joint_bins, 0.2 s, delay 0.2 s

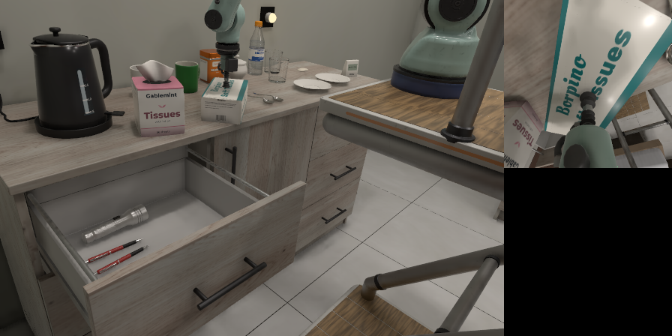R joints -27 51 0 103 -1 26 43, 774 126 299, 0 0 -100, -26 -96 0, 0. Camera -45 849 602, 61 -64 -47, -70 -71 7

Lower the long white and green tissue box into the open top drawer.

128 129 128 128 128 128 128 0
